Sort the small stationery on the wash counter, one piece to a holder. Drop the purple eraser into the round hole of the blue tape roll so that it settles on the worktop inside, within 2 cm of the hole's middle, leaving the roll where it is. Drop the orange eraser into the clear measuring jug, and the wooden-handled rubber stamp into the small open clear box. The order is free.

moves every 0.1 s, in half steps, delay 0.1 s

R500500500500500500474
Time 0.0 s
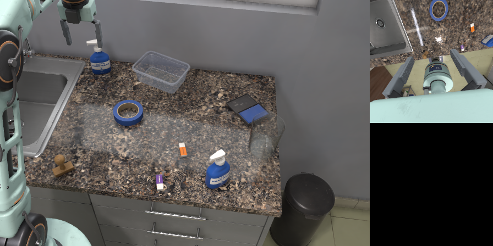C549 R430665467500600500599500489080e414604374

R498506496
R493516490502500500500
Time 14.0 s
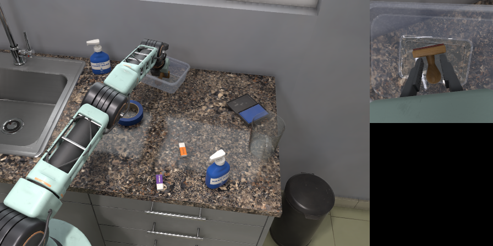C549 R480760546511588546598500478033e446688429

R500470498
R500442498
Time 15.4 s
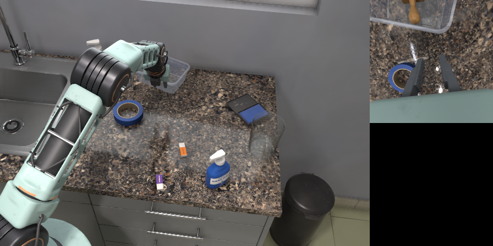C549 R481742501508594532599496489030e456638402

R506514359484490501500
R506516359484490501500
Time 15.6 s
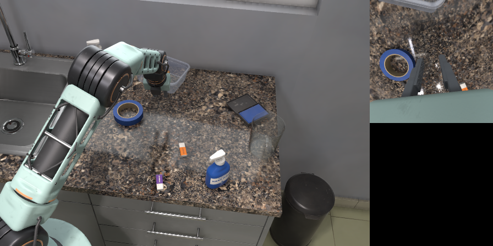C549 R482743488507596528600496491030e457632396

R506518361486490501500
R506520361486492501500
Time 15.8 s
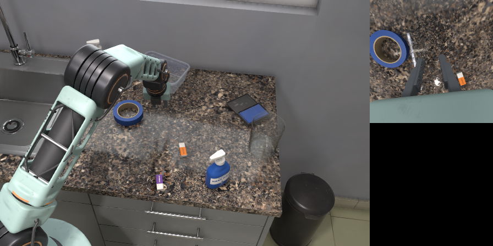C549 R482745479506597525600495494030e457630393

R506522361486492501500
R504524361484490501500
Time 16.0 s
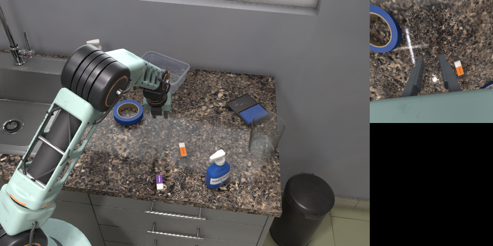C549 R483747464505598521600495497030e458625385

R506524361484490503500e516474441
R506526363484490503500e516478443
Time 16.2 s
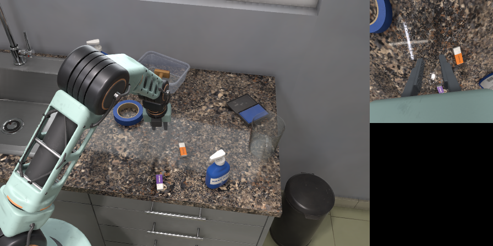C549 R483748455504598518600496500030e458623383

R506530363486490503500
R506532365486490503500
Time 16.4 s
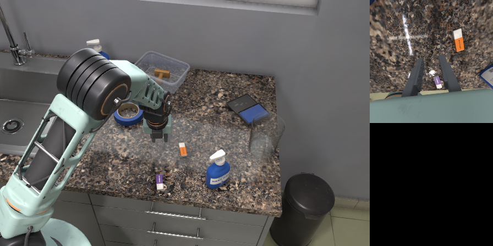C549 R483751443503599514600497503030e459621377

R504536369486492503500
R506536385486492501500
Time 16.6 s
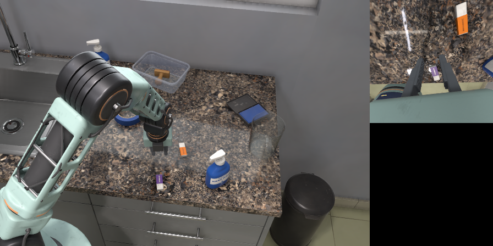C549 R484754432502599510600498506030e460620373

R503538406486492501500
R501534436486492503500
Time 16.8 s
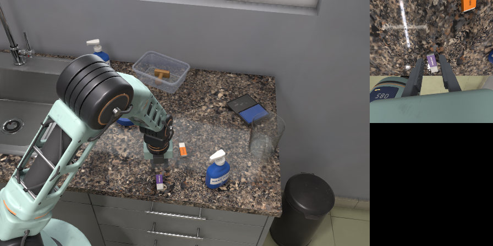C549 R484757422501600506600498508030e461619370

R501528460488494503500
R501518480
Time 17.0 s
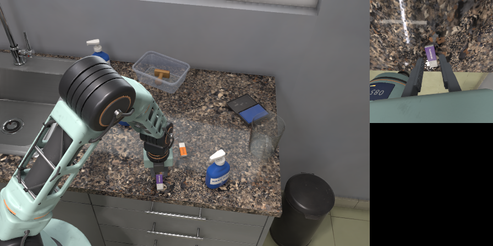C549 R484761416500600501599500511030e463620370

hold
R498502498500498500500
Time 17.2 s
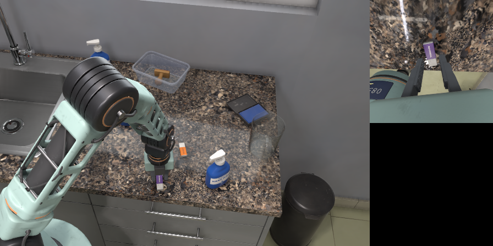C549 R484762415500600500599500512030e464621370

hold
hold
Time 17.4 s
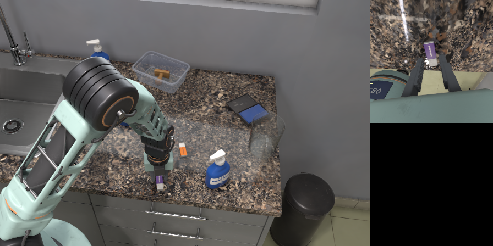C549 R484762415500600500599500512030e464621370

R500510500
R500522498
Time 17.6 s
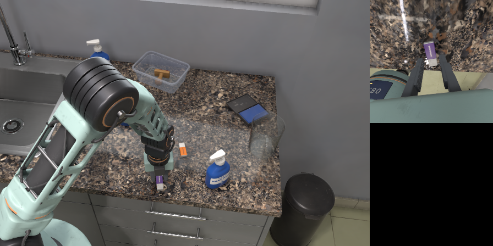C549 R484762415500600500599500512030e464621370

R502532498
R500530498
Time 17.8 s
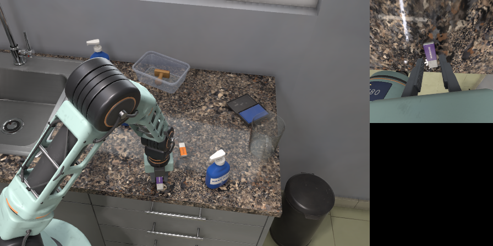C549 R484765415500600500599500512030e465622372

R500522500
R500512500500500500482
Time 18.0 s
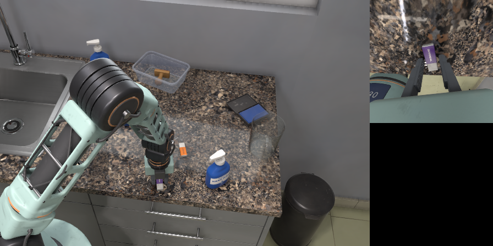C549 R484767415500600500599500512030e466624374

R500506500
R500502502
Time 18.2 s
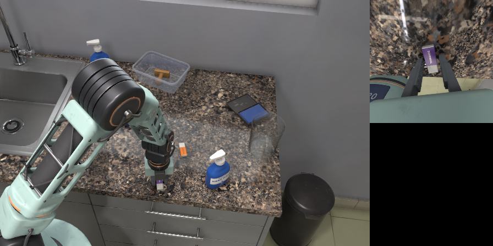C549 R484768415500600500599500512030e466624374

hold
hold
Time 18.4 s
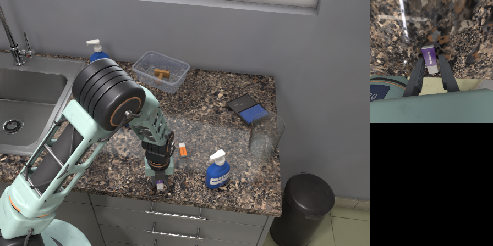C549 R484768415500600500599500512020e466624374

hold
hold
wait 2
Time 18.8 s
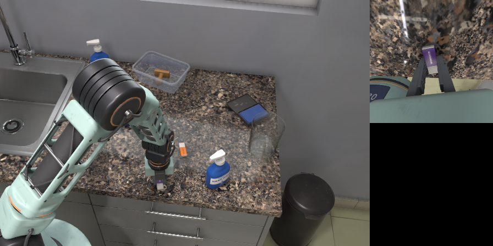C549 R484768415500600500599500512019e466625374

R498486500
R496474506
R486462529
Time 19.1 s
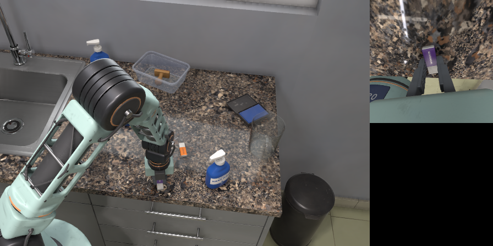C549 R484768415500600500599500512019e466624374

R476460554
R460462583
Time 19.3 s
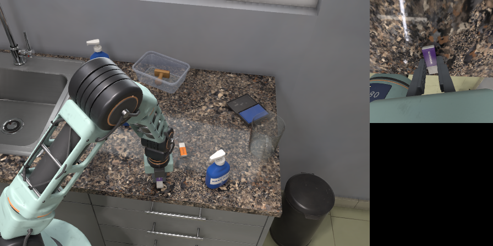C549 R483764418500600500599500512019e463622374

R453468604500502500500
R446474614
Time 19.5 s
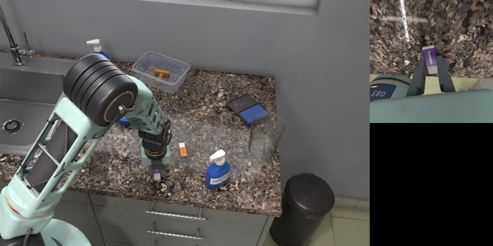C549 R480761425500600500599500512019e461622377

R444480618e476518556
R444484618
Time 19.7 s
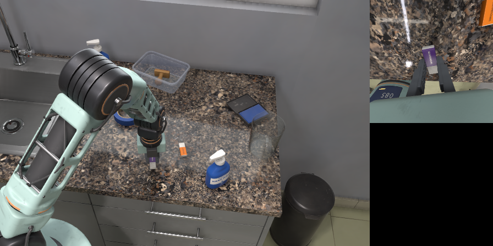C549 R477759433500600500599500512019e459622380

R446488616
R446490618
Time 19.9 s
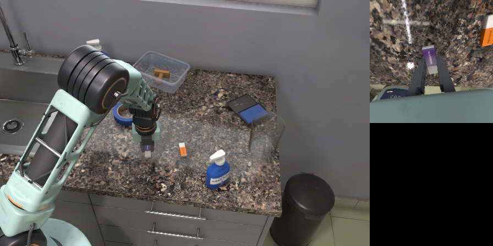C549 R471757445500600500599500511019e456626387

R444494618
R444494618500502500500
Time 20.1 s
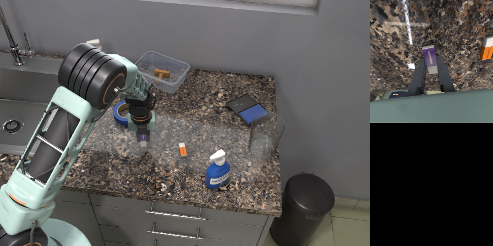C549 R467757453500600500599501511019e455627390

R444496618
R444500616
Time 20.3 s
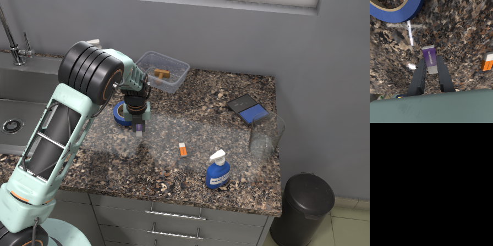C549 R461756466499600499599501511019e452632400

R448502612
R455504600
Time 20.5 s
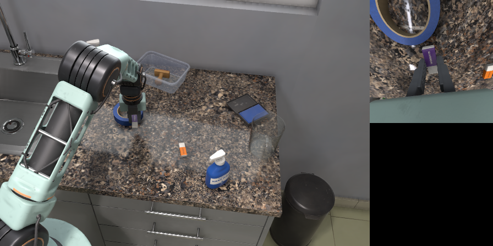C549 R457756476499600499599501511019e449637406

R462506583
R472508558502502500500
